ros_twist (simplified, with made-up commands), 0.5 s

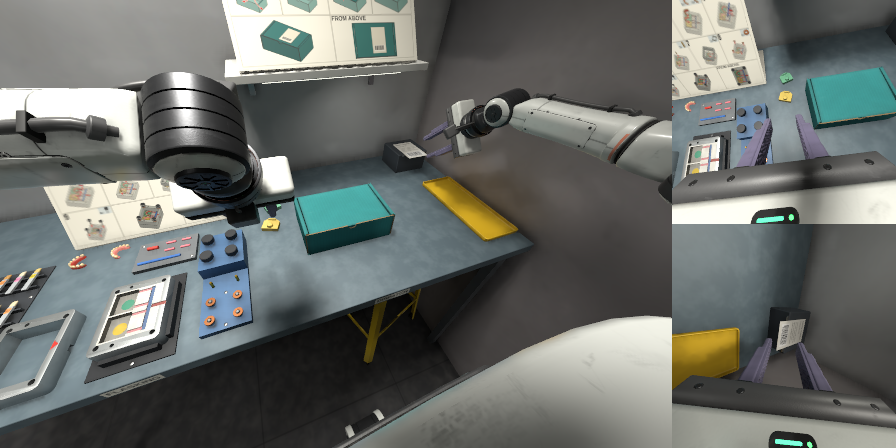R 667 -570 936, 75 -10 -65, 65 -4 76, 45. L 488 -14 984, 61 -5 -79, -8 -100 0, 44. Base. Head -22 44. Camera 146 -31 1254, 67 -27 -69, -38 -93 0

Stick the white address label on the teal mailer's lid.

right_twist: {linear: {x: 0.021, y: -0.007, z: -0.015}, angular: {x: -0.01, y: -0.01, z: 0.01}}
right_gripper: {position: 0.045}
left_twist: {linear: {x: 0.000, y: 0.000, z: 0.000}, angular: {x: 0.00, y: 0.00, z: 0.00}}
left_gripper: {position: 0.044}
cmd_vel: {linear: {x: 0.000, y: 0.000}, angular: {z: 0.000}}
head: {pan: 0.00, tilt: 0.00}
